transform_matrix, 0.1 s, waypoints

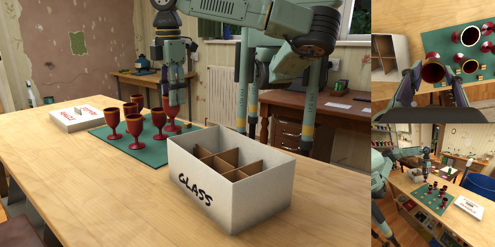R 635 -208 1034, 0 0 -100, -53 -85 0, 50. Base. Camera 1253 134 1208, -85 -41 -34, -43 90 -3
matrix: 0.848 -0.531 -0.001 0.635 -0.531 -0.848 -0.004 -0.208 0.001 0.004 -1.000 1.034; gripper: 0.050
base: 0.000 0.000 0.000

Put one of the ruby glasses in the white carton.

matrix: 0.848 -0.529 -0.001 0.657 -0.529 -0.848 -0.002 -0.157 0.000 0.002 -1.000 1.070; gripper: 0.045
